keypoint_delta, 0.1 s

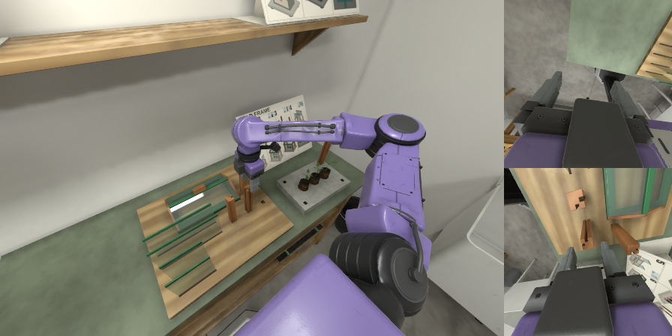R -8 481 398, 0 100 0, -55 0 84, 48. L -562 304 -65, 0 100 0, 80 0 60, 94. Base. Head -37 46. Camera 684, 0 72 70, 100 0 0

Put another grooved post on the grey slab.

R495500496501500501498500498 L500500500 B500500500
